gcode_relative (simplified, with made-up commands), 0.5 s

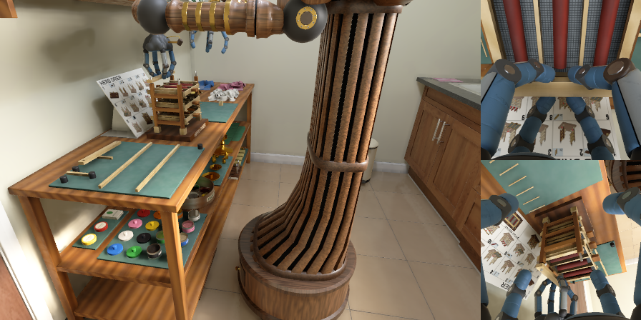R 517 -457 1179, 12 23 -97, -28 94 19, 140, tips 0 -80 179, 79 0 179, 0 79 179, -79 0 179. L 687 -180 1078, -2 -1 -100, -65 76 0, 32, tips 0 26 178, 25 1 177, -2 -26 177, -26 -2 177. Base. Camera 165 1143 1302, 10 -89 -44, -99 -11 0

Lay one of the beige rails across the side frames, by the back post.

T1 G91 G1 X0.0 Y0.0 Z0.0 A0.0 B0.0 C0.0 S139.8
T2 G91 G1 X0.3 Y-0.4 Z-7.2 A0.0 B0.0 C0.0 S17.4
